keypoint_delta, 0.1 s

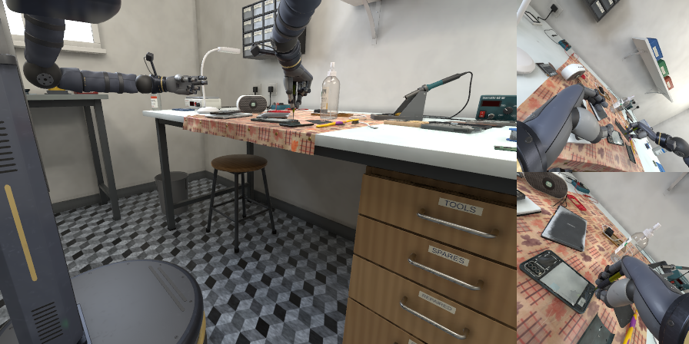R 116 37 887, 5 99 13, 49 -14 86, 3, tips 15 38 124, 24 58 126, 6 55 124, -10 43 56, -22 42 51. L -228 -48 1073, 85 0 -53, -53 0 -85, 35, tips 15 -22 124, 24 -72 125, 6 -72 125, -10 -40 66, -22 -39 59. Base. Camera 856, 0 29 96, 100 0 0

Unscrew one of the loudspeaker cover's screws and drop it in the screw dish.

R503500498499500506489501500t502513496i498489496m501498499r500499500l501499501 L500500500502500504497500496t500500500i500500500m500500500r500500500l500500499 B500500500
